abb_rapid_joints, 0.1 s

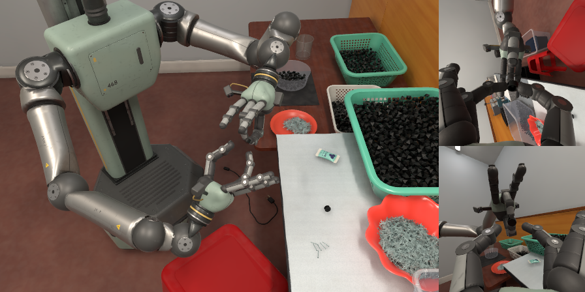R joints 60 23 -43 58 -37 69 142, 669 -22 214, -10 86 51, 99 11 0, 35, tips 0 -28 145, 23 103 129, 0 25 147, -23 103 129. L joints 74 25 -31 85 -80 -5 63, 667 6 229, 36 -80 -48, -6 50 -86, 15, tips 0 18 129, 23 -90 138, 0 -14 130, -23 -91 138. Torso joints 449. Camera 1073 -409 813, -54 44 -72, 68 73 -6
T_ROB_R: MoveAbsJ [59.5,22.5,-43.4,58.0,-37.5,69.3,142.3], vmax, fine, tool0;
T_ROB_R: g_MoveTo 35.1;
T_ROB_R: Set_thumb [0.0,-27.5,144.6];
T_ROB_R: Set_index [23.0,102.6,129.2];
T_ROB_R: Set_middle [0.0,25.3,146.6];
T_ROB_R: Set_ring [-23.0,102.6,129.2];
T_ROB_L: MoveAbsJ [74.1,24.6,-30.9,85.5,-80.2,-5.2,63.2], vmax, fine, tool0;
T_ROB_L: g_MoveTo 14.9;
T_ROB_L: Set_thumb [0.0,18.3,128.7];
T_ROB_L: Set_index [23.0,-90.4,137.8];
T_ROB_L: Set_middle [0.0,-14.3,130.4];
T_ROB_L: Set_ring [-23.0,-90.8,137.7];
Set_torso [448.5];

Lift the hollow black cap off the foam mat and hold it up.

T_ROB_R: g_MoveTo 35.4;
T_ROB_R: Set_thumb [0.0,-27.0,144.2];
T_ROB_R: Set_index [23.0,102.2,129.5];
T_ROB_R: Set_middle [0.0,25.6,146.7];
T_ROB_R: Set_ring [-23.0,102.2,129.5];
T_ROB_L: MoveAbsJ [74.3,24.3,-32.1,85.7,-79.2,-5.4,63.7], vmax, fine, tool0;
T_ROB_L: g_MoveTo 0.5;
T_ROB_L: Set_thumb [0.0,16.2,127.8];
T_ROB_L: Set_middle [0.0,-11.7,129.2];
T_ROB_L: Set_ring [-23.0,-90.5,137.9];
